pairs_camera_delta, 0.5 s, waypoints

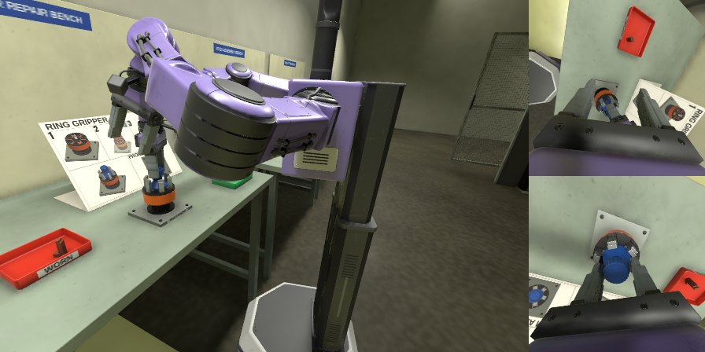R -332 -16 756, -6 92 38, 8 38 -92, 47. L -302 -80 550, -43 83 36, -87 -49 8, 70. Base. Camera 432, 6 -92 -38

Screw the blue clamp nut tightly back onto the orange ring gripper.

R: position x=+0 y=+0 z=+1 rotation rx=-0.1 ry=-2.1 rz=-1.1 grip=-20 | L: position x=+0 y=+0 z=+0 | base forward=+0 left=+0 turn_left=+0.0
